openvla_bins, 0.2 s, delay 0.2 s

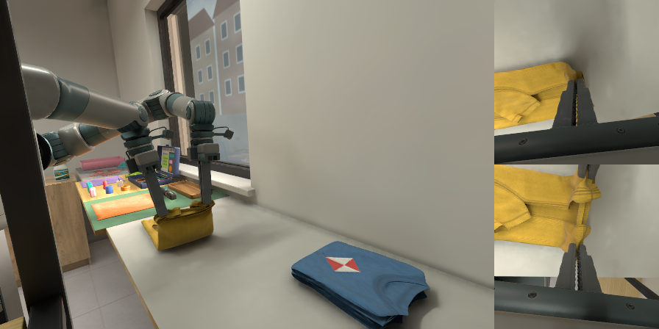R -232 126 692, 25 95 17, 53 1 -85, 5. L -122 106 763, 5 100 5, 53 1 -85, 4. Base. Camera 353, -6 -98 -17

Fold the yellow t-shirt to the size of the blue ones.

122 123 137 126 128 126 0 122 123 137 125 128 127 0 128 128 128
